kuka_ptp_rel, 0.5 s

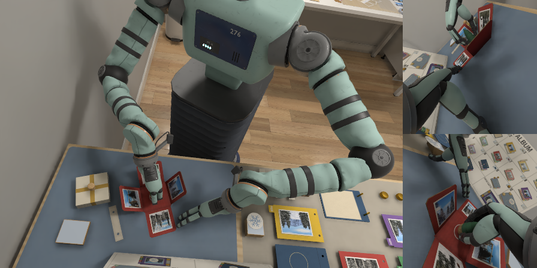R joints 48 19 -46 93 58 -81 37, 490 37 829, 0 0 -100, 68 74 0, 20, tips 13 22 104, 18 55 105, 3 55 105. L joints 49 66 -64 110 68 -48 32, 458 199 803, -4 3 -100, -74 67 5, 81, tips 13 31 89, 22 -120 82, 4 -129 85. Torso joints 245. Base. Camera 719 220 1528, -56 -20 -80, -49 86 13

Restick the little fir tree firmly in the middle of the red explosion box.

R: PTP_REL {A1 -1.02, A2 -0.39, A3 -0.67, A4 -1.69, A5 -1.69, A6 2.63, A7 -1.64}
R: GRIP(5.6)
L: PTP_REL {A1 0.03, A2 -0.04, A3 -0.01, A4 -0.05, A5 0.03, A6 -0.01, A7 -0.02}
